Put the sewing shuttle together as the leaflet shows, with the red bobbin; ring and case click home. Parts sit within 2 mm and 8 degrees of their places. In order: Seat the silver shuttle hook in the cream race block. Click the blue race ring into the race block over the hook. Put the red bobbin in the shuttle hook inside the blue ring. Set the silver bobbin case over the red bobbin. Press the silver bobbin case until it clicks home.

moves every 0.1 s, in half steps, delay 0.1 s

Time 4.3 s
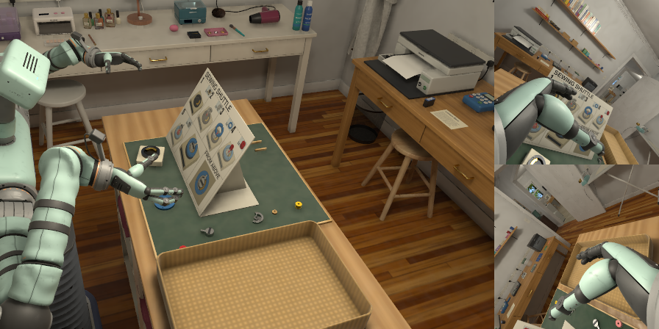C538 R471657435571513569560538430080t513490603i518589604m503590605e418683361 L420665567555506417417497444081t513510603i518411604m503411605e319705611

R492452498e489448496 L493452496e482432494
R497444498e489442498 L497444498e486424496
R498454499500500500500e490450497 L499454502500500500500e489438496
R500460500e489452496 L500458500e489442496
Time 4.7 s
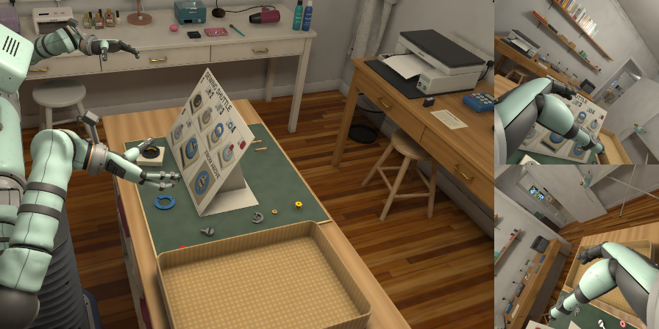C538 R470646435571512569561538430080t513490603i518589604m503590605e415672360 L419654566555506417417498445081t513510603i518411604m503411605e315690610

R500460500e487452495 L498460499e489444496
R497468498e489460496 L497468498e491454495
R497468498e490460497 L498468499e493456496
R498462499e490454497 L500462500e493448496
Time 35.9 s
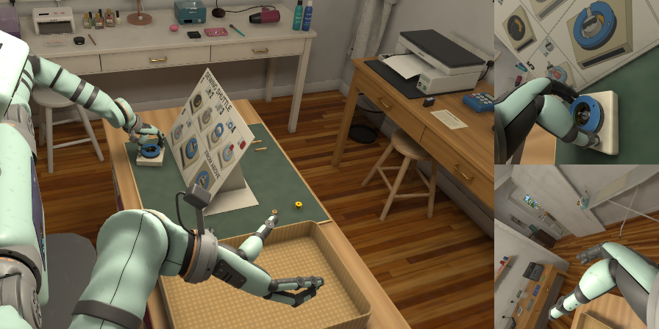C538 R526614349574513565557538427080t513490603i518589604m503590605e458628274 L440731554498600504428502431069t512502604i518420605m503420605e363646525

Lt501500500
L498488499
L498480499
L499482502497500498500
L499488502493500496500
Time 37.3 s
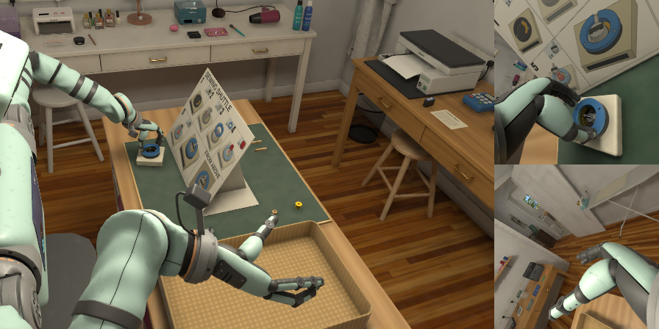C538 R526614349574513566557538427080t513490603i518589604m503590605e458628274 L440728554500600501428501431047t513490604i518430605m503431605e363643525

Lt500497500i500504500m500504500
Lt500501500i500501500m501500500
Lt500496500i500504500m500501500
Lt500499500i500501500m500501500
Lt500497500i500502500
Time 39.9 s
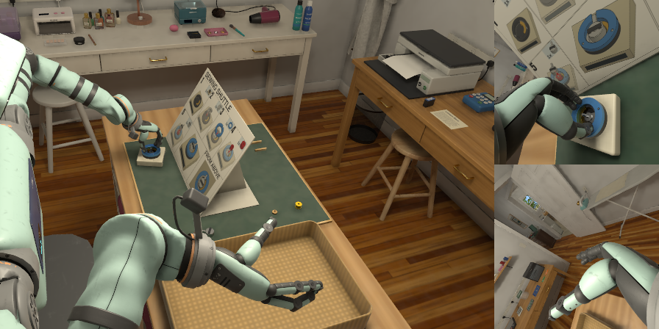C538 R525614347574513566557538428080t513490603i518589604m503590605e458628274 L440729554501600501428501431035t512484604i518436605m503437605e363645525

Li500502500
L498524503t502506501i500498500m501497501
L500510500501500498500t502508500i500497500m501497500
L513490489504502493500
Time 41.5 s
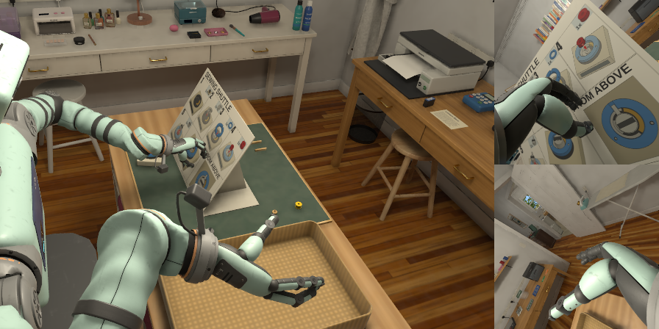C538 R526614349574513565557538427080t513490603i518589604m503590605e458628274 L483712517542587525429549449032t513482604i518439605m503437605e378679521

L520522394494514506500e544548472
L502522393490514517500t500501500
L488518394488512525500
L478516395486512531500
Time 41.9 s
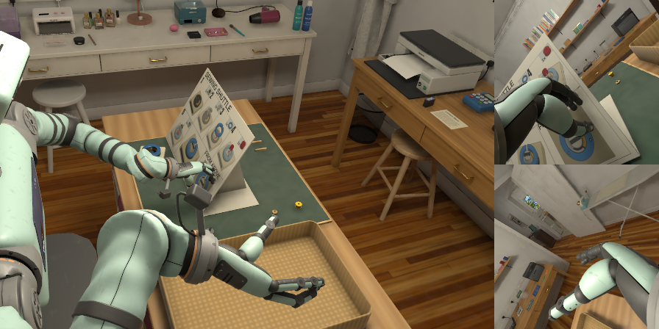C538 R526614348574513565557538427080t513490603i518589604m503590605e458628274 L488717493541590518423544455032t513482605i518438606m503438605e388691514

L472514396486512536500e547536463
L471514402487510534500e548534456
L471518414488508532500e541536452
L476520430490506529500e533532455
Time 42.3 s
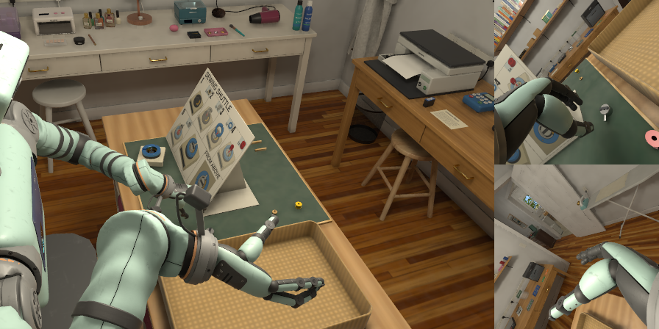C538 R526614348574513565557538427080t513490603i518589604m503590605e458628274 L482721470518598507411519459032t513483605i518438606m503438605e398700505

L480524447491504523500
L486526464494504515500
L492524482496502507500
L496514495
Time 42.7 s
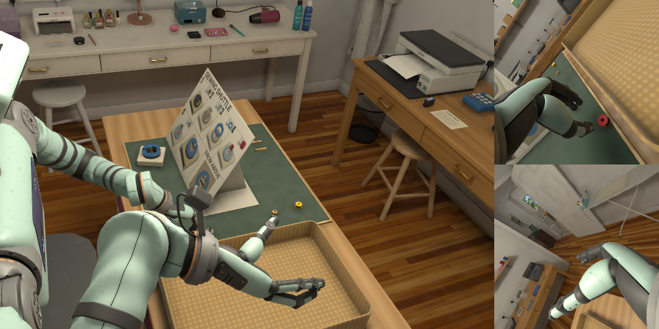C538 R526614348574513565557538427080t513490603i518589604m503590605e458628274 L477727457501600501408501462032t513483605i518438606m503438605e403705497

L496504500
hold
hold
hold
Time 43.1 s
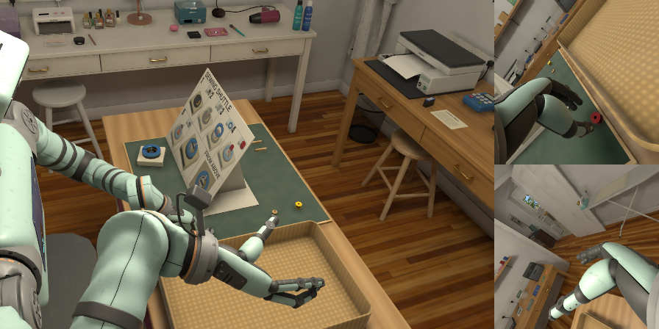C538 R526614348574513566557538427080t513490603i518589604m503590605e458628274 L477729456500600500408500462032t513483605i518438606m503438605e402706496

hold
L499498502
L498498503
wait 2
L497498501
hold
L497500501
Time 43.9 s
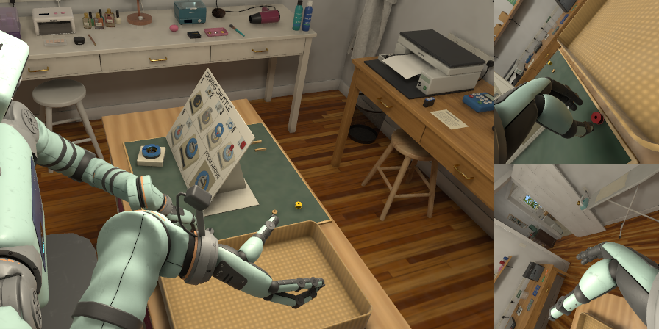C538 R526614348574513566557538427080t513490603i518589604m503590605e458628274 L477729456500600500408500462032t513483605i518438606m503438605e402706496

L498508499
L499516497
L500522496
L500528496
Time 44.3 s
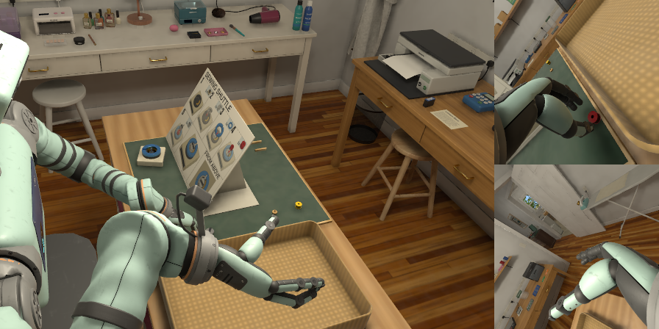C538 R526614348574513566557538427080t513490603i518589604m503590605e458628274 L477732456500600500408500462032t513483605i518438606m503438605e402706496

L499524497
L499516502
L497512501
L497510501
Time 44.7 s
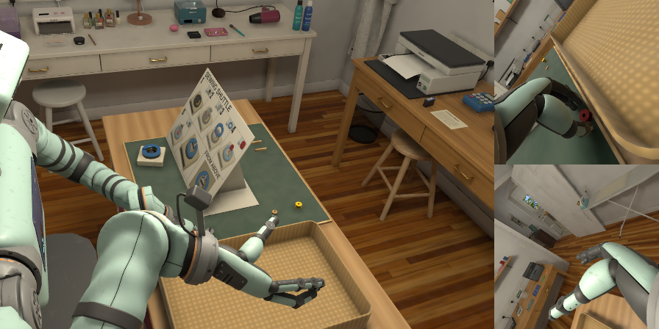C538 R526614348574513566557538427080t513490603i518589604m503590605e458628274 L478737455500600500408500462032t513483605i518438606m503438605e401707496

hold
hold
hold
Lt500494500i500507500m500506500
Lt500488500i500513500m500511500
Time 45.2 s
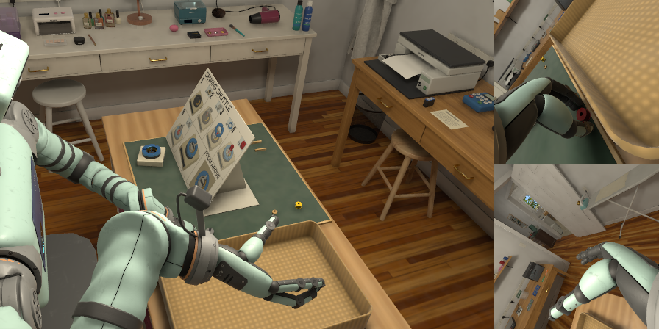C538 R526614348574513566557538427080t513490603i518589604m503590605e458628274 L477739455500600500408500462032t513483605i518438606m503438605e401707496

Li500510500m500512500
Lt500495499i500504499m500502500
L497498501t501492498i500505498m500501499
hold
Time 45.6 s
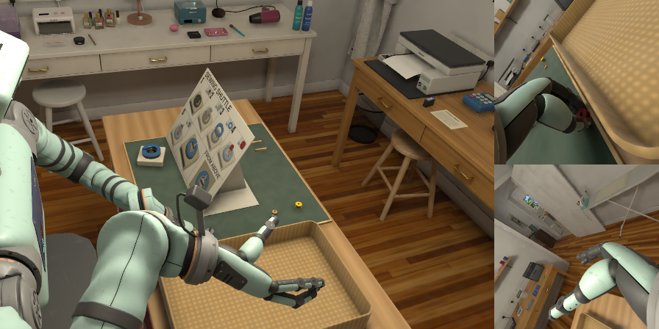C538 R526614348574513566557538427080t513490603i518589604m503590605e458628274 L477738455500600500408500462016t513475605i518447606m503446606e401707496

Lt500494498m500503499
hold
Li499506498
Lt501494498
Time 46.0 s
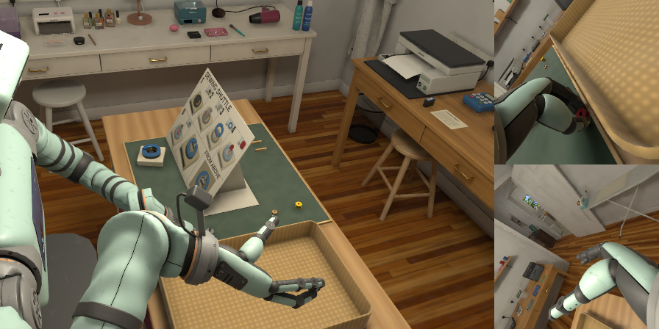C538 R526614348574513566557538427080t513490603i518589604m503590605e458628274 L477739455500600500408500462014t513474604i518448605m503447605e401707496

Li499505499
L499490502t501493498
L498474503e508494507
L498458515502498497500
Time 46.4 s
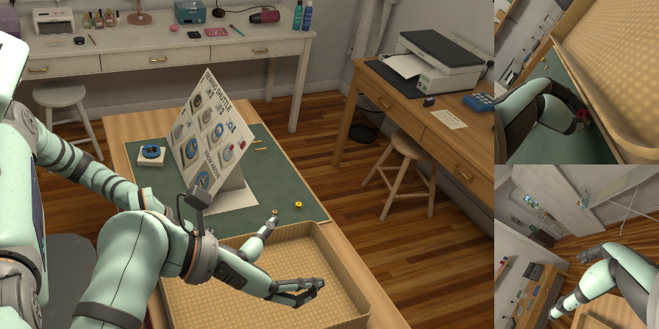C538 R526614348574513566557538427080t513490603i518589604m503590605e458628274 L478737455500600500408500462014t513474604i518448606m503447605e401707496

L502444533505496491500
L505436556508494486500
L506440582511490481500t501492498
L508450597512488475500i500506498e463456555
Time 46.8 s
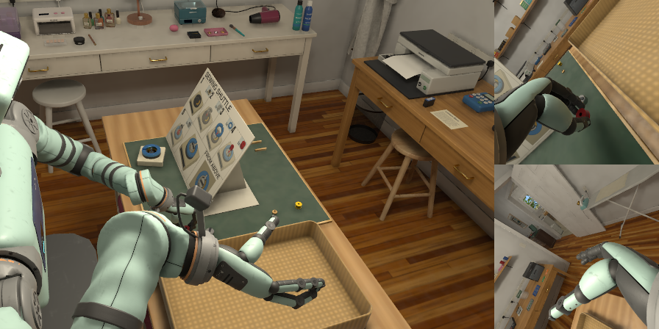C538 R526614348574513566557538427080t513490603i518589604m503590605e458629274 L479725465508600505410509458014t513474604i518448606m503447605e400704500

L509460604513488473500e455450557
L507468608513488473500e449452549
L502470608513488473500e446454541
L498468607512486475500e447454536
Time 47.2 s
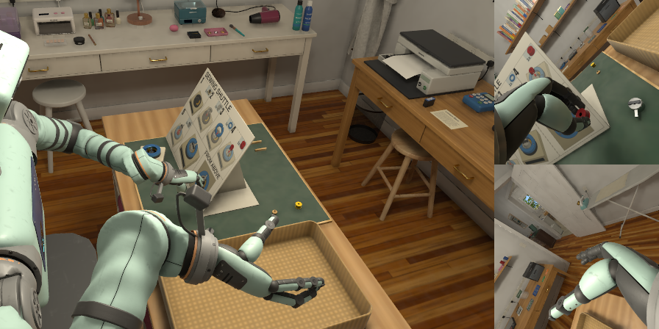C538 R526614348574513566557538427080t513490603i518589604m503590605e458629274 L482717489527595515418531452014t513474604i518448605m503447605e391694512

L492468609511486476500e448454530
L484466608511486481500e448452526
L474464605510484487500e450450522
L464462602508484491500e452446519
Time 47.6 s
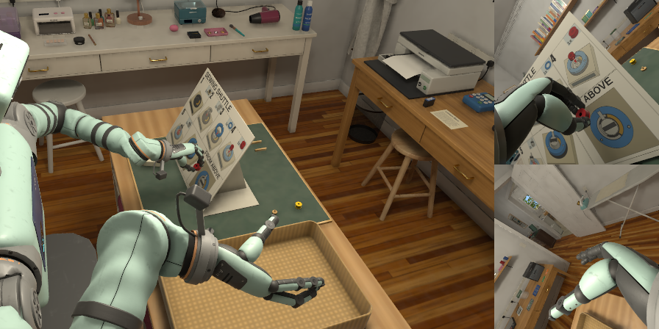C538 R526614348574513566557538427080t513490603i518589604m503590605e458629274 L480710513539588526429547447014t513474604i518448605m503447605e379683519

L457458598506484494500e452438519
L448458594505482499500e452432516
L441462590502480504500e454424512
L432474585495480509500e457416507
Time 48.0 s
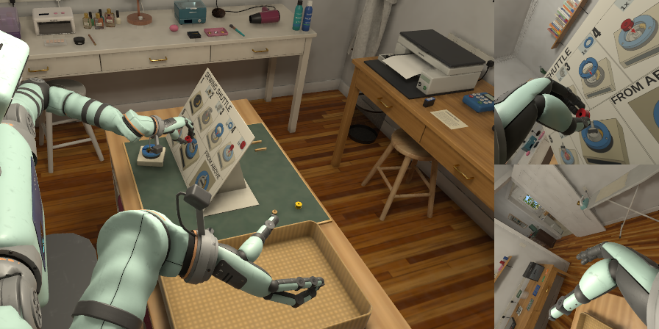C538 R526614349574513566557538427080t513490603i518589604m503590605e458629274 L471702535538586534438551441014t513474604i518448605m503447605e368668523

L424492579486478513500e460412502
L421516565476476518500e475414499
Re498498499 L424540544467476525500e488432497
L432556525463478525500
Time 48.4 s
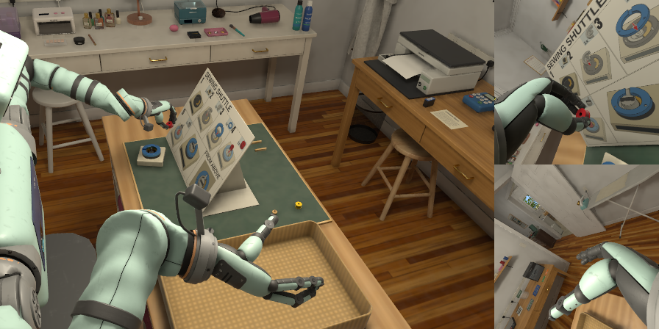C538 R526614348574513566557538427080t513490603i518589604m503590605e458628274 L454703551522594526444534425014t513474604i518448605m503447605e360649524

L441564514465482524500
L454560508472486521500
L467552504479490516500
L478542501487494511500
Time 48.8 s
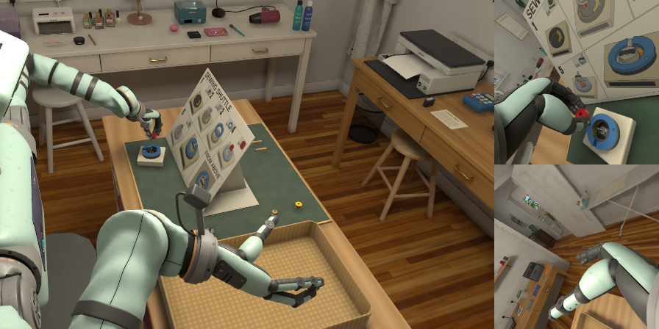C538 R526614349574513566557538427080t513490603i518589604m503590605e458628274 L442717554504600505451506413014t513474604i518448605m503447605e360645524

L488530500494496506500
L494516499498498503500
hold
hold
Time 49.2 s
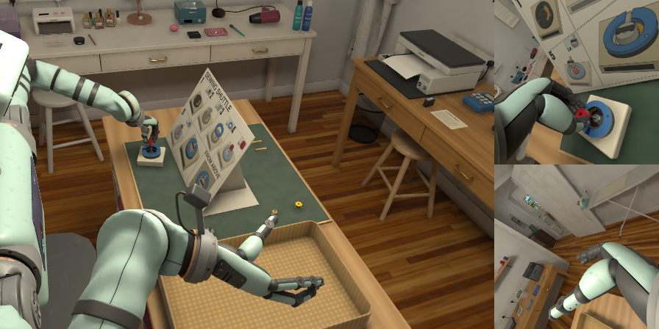C538 R526614349574513566557538427080t513490603i518589604m503590605e458628274 L440724554499600500453499412014t513474604i518448605m503447605e360650524

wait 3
Lm501503498
L501496498
hold
hold
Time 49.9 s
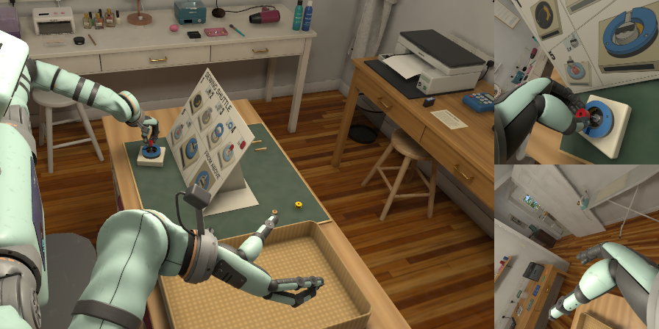C538 R526614349574513565557538427080t513490603i518589604m503590605e458628274 L440723554499600500453500412014t513474604i518448605m504447605e361650524

hold
L501508498501500498500
L502518497502500497500
L501518498
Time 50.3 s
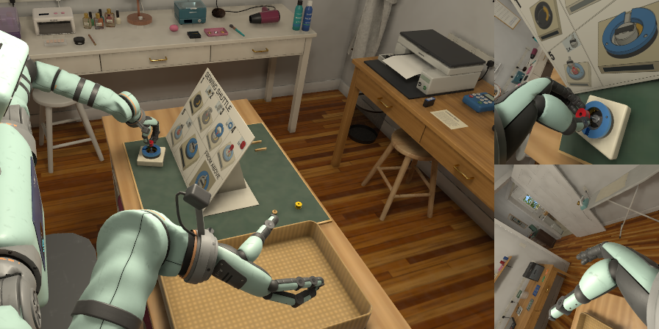C538 R526614349574513566557538427080t513490603i518589604m503590605e458628274 L440725554500600500453500412014t513474604i518448605m504447604e361652524

L501514498
L499512497
L498510499
L498504499
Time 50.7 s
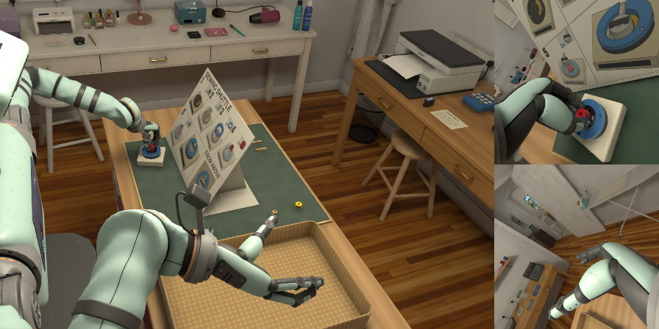C538 R526614349574513566557538427080t513490603i518589604m503590605e458628274 L441729554501600501453501412014t513474604i518448605m504447604e361656524

L498498496
Lt502493499i499504499m500502500
Lt501496499i499503499m500501500
Lt500499500i500501500m500501500
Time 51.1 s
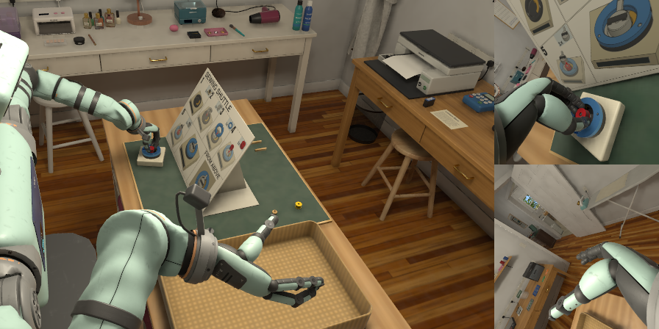C538 R526614349574513566557538427080t513490603i518589604m503590605e458628274 L440730554501600501453501412014t513474604i518448605m504447604e361657524

Lt500501500i501500500m500500499
Lt500502500i500499500m500499500
Lt500503500i500498500m500498500
Lt500504500i500497500m500497500
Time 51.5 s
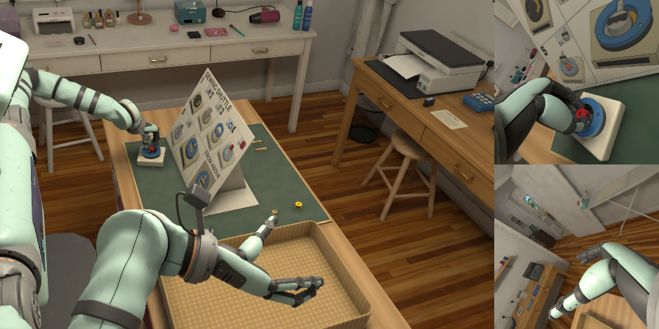C538 R526614349574513566557538427080t513490603i518589604m503590605e458628274 L440729554501600501453501412015t513474604i518447606m504446605e361656524

Lt500506500i500496500m500496500
Lt500507500i500495500m500496500
Lt500507501i500495500m500496500
Lt500508501i500494500m500496500
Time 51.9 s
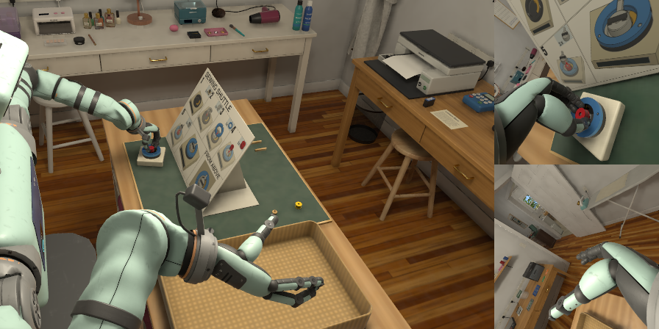C538 R526614349574513566557538427080t513490603i518589604m503590605e458628274 L440729554501600501453501412018t512475603i518446605m504444604e361656524

hold
L498492499t501509501
L498482499t501510502i501494502
L499474497t500505501i500497501m500502501
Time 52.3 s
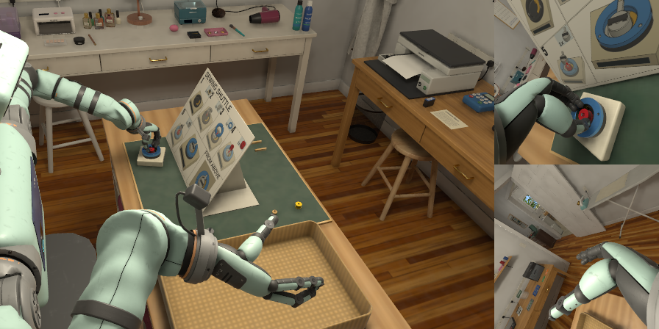C538 R526614349574513565557538427080t513490603i518589604m503590605e458628274 L440729554501600501453501412024t512478604i518443605m504440604e360656524

L499472497t500498500i500500501m500502501
L498476499i500502500
L498482499t500496500
L498488499
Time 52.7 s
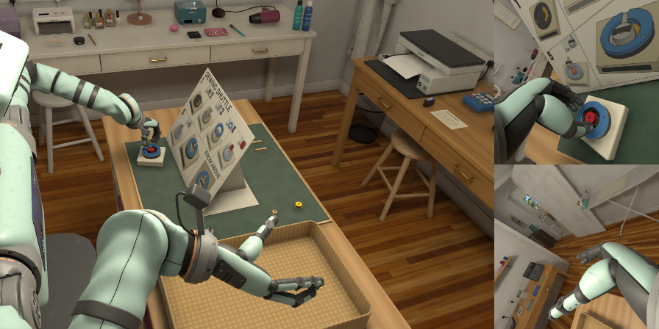C538 R526614348574513565557538427080t513490603i518589604m503590605e458628274 L440724553501600501453501412029t513482604i518440606m504442605e360651524

Lm500499500
hold
hold
L507494488505500496500t500505500i499495500m500495500
L515492474510502490500t500506500i499494500m500494500
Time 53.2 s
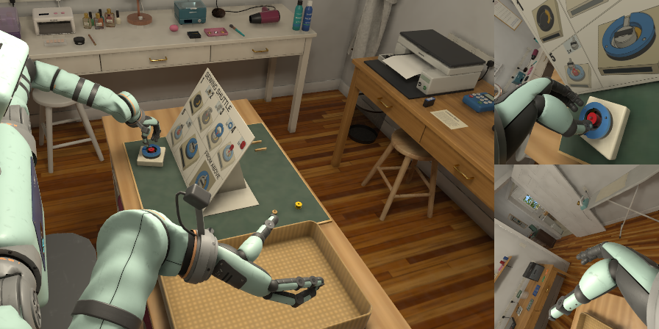C538 R526614349574513565557538427080t513490603i518589604m503590605e458628274 L440723554501600501453501412026t513480605i518441606m504441605e360650524

L522490457516504484500
L531486442521504480500
L540484426527504474500
L549484415531506470500
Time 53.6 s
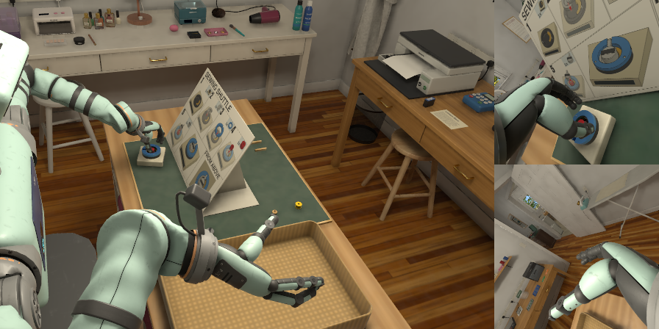C538 R526614349574513565557538427080t513490603i518589604m503590605e458628274 L446721545512599512452516414037t513485605i517435606m504435605e359656523

L555484409526508471500
L559486407519508474500e532600472
L560490405512508479500e548592470
L561492406505508484500e556584468
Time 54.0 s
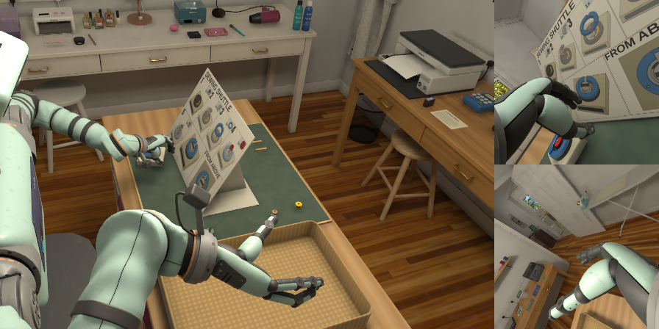C538 R526614348574513565557538427080t513490603i518589604m503590605e458628274 L458718526533590529454542422038t513486605i517435606m504435605e362678518

L562496409496508491500e563572467
L562500409491510499500e573564466
L562502409485510510500e583560460
L563504412483508518500e595556451
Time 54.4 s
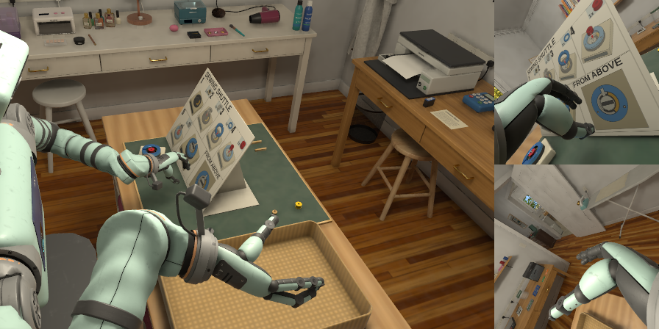C538 R526614348574513565557538427080t513490603i518589604m503590605e458628274 L472718505541588526452545424038t513486605i517435606m504435605e377696510

L561506415481508528500e606548441
L559510418480508535500e609540431
L554514427482506536500e600528426
L546518436484506532500e586516432
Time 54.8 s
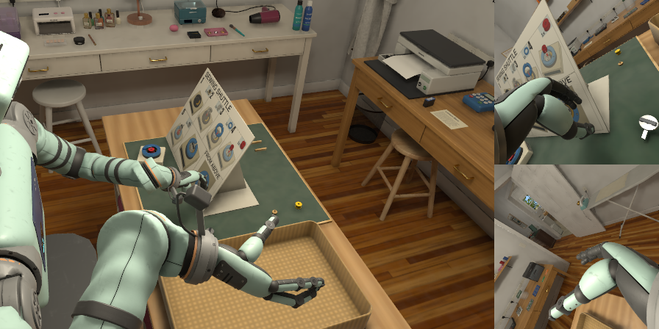C538 R526614348574513565557538427080t513490603i518589604m503590605e458628274 L485720486523597512441523422038t513486605i517435606m504435605e399707497

L534522450485504526500e562506448
L523524465490502517500
L513522482495502509500
L503518495498502503500
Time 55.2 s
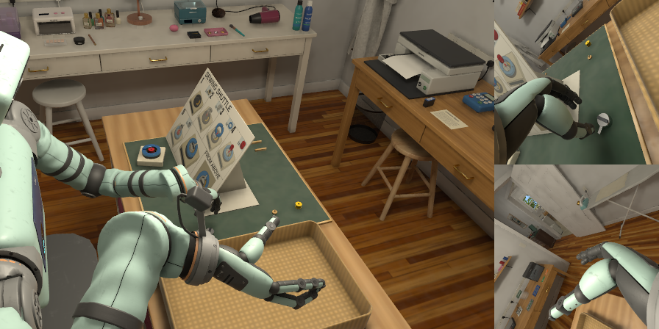C538 R526614348574513565557538427080t513490603i518589604m503590605e458628274 L493726473502600501436503423038t513486605i517435606m504435605e414709484

L498510499497500501500
hold
hold
hold
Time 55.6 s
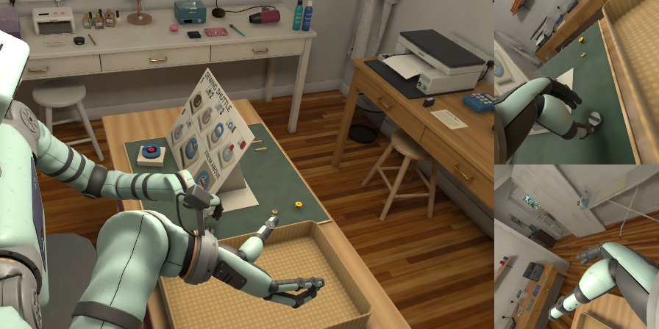C538 R526614348574513566557538427080t513490603i518589604m503590605e458628274 L494729472500600500436500423038t513486605i517435606m504435605e414709484

hold
hold
L496498502
hold
L496498502
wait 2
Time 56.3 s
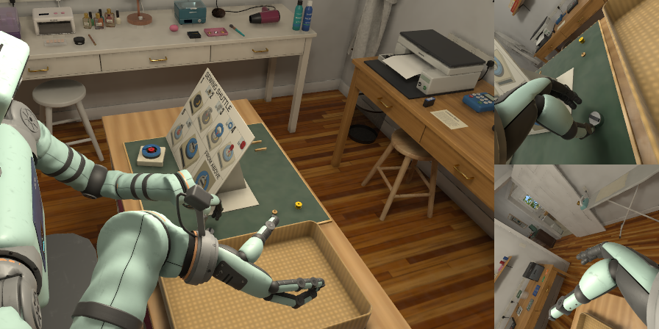C538 R526614348574513566557538427080t513490603i518589604m503590605e458628274 L494729472500600500436500423038t513486605i517435606m504435605e414709484

L499508502500502500500
L502520501502504501500
L502526501500504500500
L499528502500504500500
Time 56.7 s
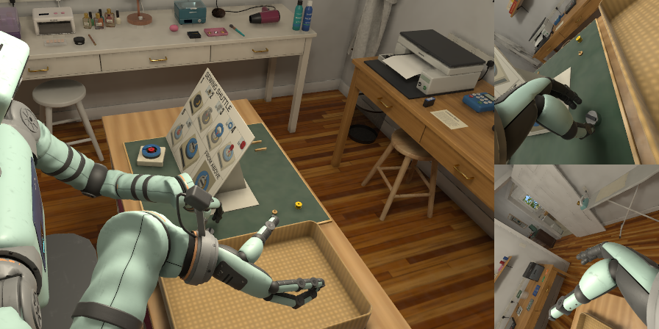C538 R526614348574513566557538427080t513490603i518589604m503590605e458628274 L495732472500600501435500424038t513486605i517435606m504435605e414709485

L497524501
L497516501
L497512501
L497510501
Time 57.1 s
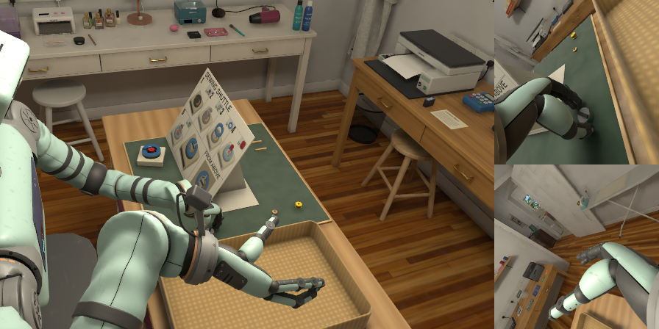C538 R526614348574513566557538427080t513490603i518589604m503590605e458628274 L494737472500600501433500425038t513486605i517435606m504435605e412709486

hold
hold
Lt500496500i500504500m500502500
Lt500491500i500510500m500508500
Lt500488500i500513500m500512500
